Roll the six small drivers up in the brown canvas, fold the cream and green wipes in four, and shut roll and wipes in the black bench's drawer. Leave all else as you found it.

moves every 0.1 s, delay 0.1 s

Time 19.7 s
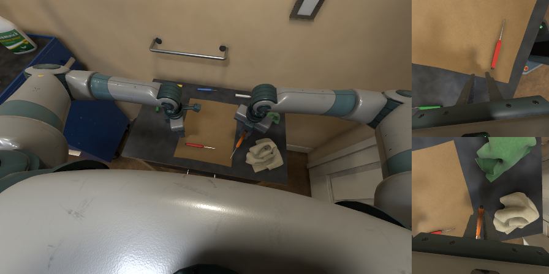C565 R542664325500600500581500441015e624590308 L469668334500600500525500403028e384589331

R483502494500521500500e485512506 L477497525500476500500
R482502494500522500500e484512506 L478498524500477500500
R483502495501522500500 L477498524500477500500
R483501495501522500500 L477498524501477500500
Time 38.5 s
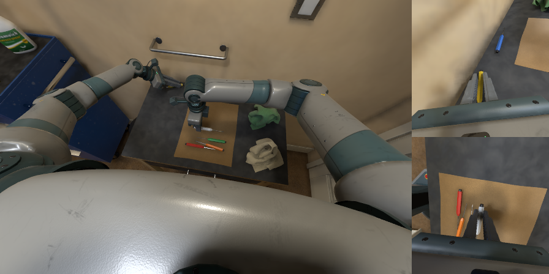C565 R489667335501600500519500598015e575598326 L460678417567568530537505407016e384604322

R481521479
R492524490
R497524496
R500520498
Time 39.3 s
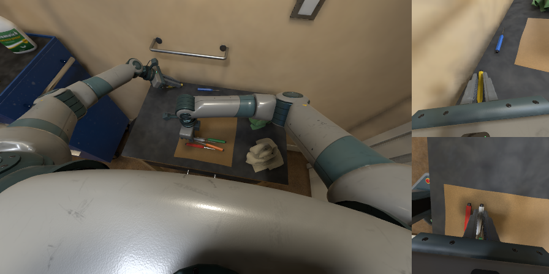C565 R482680329500600500520500598015e567607322 L460678417567568529536504407016e385604322

hold
hold
R501499499500500500515 L497495496
R501499499500500500506 L493489493
L488479488500500501492e480485493
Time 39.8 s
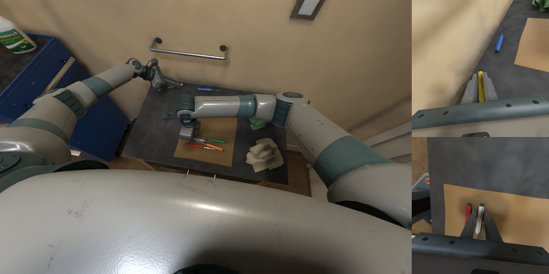C565 R482680328500600500520500598025e567607322 L459677416567568529536504407015e383604321

R501499499 L484473481e473481489
L482475467500504500500e467482482
R501498499 L483482452500508500500e465485475
R500493499 L485488441500511500500
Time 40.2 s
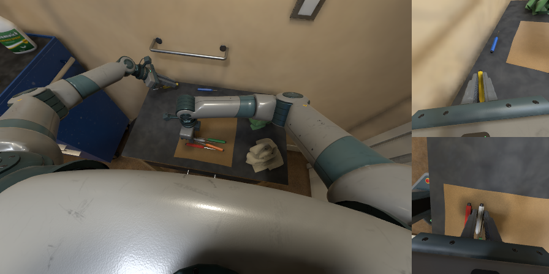C565 R483680328500600500520500598021e567607322 L454670409567569528535505406014e375599318

R501484500 L486491435500512501500
R502475503501501501500 L486492433500513501500
R505469508501502503508 L486493432500513501500
R513473522503504508500 L486493432499513500500e471483469
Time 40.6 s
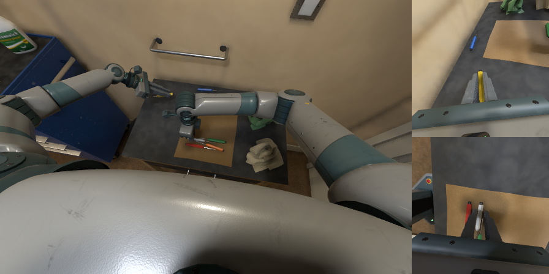C565 R483675329499600501520500598023e568605323 L449668388569570520522506403014e362594307

R522480536506506513507 L488493432499513500500e473480471
R528486547508508516500 L497494433499514500500
R530489551508509518506 L510494435500514501500
R530490553508509519500e557499482 L527496442500514501500
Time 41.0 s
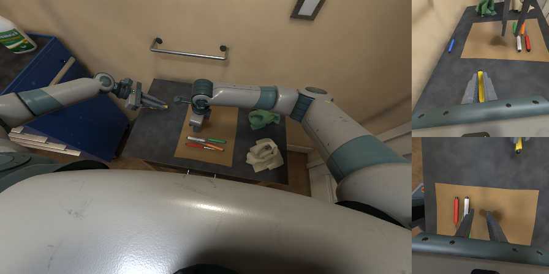C565 R490668342485599507527497596042e581602323 L446666366570570509507506400014e353587296

R529491554509509519504e553501480 L541498450500513501500
R526492557510509519500 L551499458499512500500
R522494560510509518500 L556499463499511500500
R516496562509508517500 L559499468500509500500
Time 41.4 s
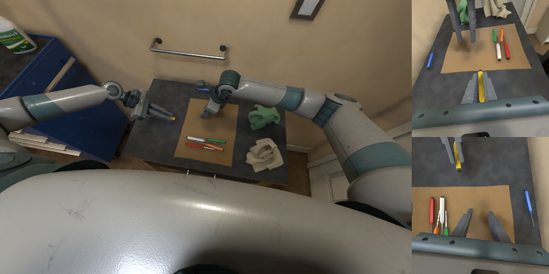C565 R498665360466592519538495592046e599602317 L459665349570571499493505400014e352587295

R511498564509508517500 L560500472500507500500
R507500565509508517500 L562501477500505500500
R505501565509508516500 L564501482500503500500e535527528
R503502564509507515500 L565500485
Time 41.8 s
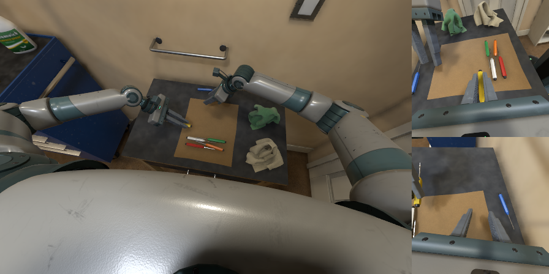C565 R502665382451581531547495588046e604605312 L479666341570571493484505401014e360595302

R500505560509506514500 L566501487
R494511548507505510500 L566501488
R487517534 L565501489
R485518520 L564501489
